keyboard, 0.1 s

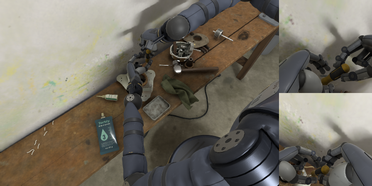R 19 590 570, -5 100 5, -65 -7 76, 14, tips 15 31 124, 24 60 125, 6 59 125, -10 43 56, -22 42 51. L 9 634 573, 67 7 74, 74 7 -67, 29, tips 14 -24 125, 24 -68 125, 6 -69 125, -10 -40 66, -21 -39 59. Base. Camera 783, -3 85 53, 100 3 0

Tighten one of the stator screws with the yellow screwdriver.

R> a1 e11 j1 x14
